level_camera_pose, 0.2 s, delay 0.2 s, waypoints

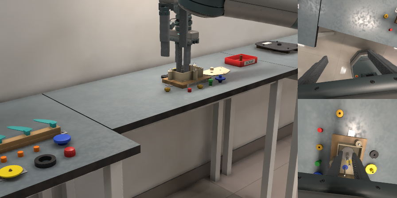R 132 440 1599, 0 100 0, -65 0 76, 30. L 75 262 1216, 0 100 0, 44 0 90, 128. Camera 491, 0 33 94, 100 1 0
R533610650500600500435500576030 L519566554500600500544500590128

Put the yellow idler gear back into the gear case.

R532597654500600500434500576030
